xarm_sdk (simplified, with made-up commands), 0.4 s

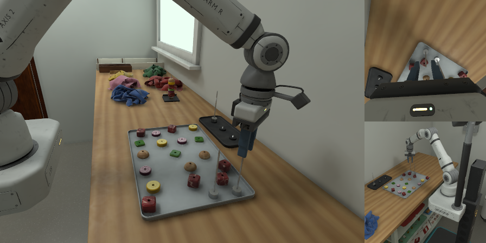R 634 -212 144, 0 0 -100, -82 -57 0, 30. Base. Camera 334 -575 412, 31 85 -42, 94 -33 4
arm.set_servo_cartesian([633.6, -212.4, 143.9, -179.9, 0.2, -55.2])
arm.set_gripper_position(232)
base.move(0.0, 0.0, 0.0)

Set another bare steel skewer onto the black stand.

arm.set_servo_cartesian([634.6, -212.5, 94.9, -179.9, 0.1, -55.2])
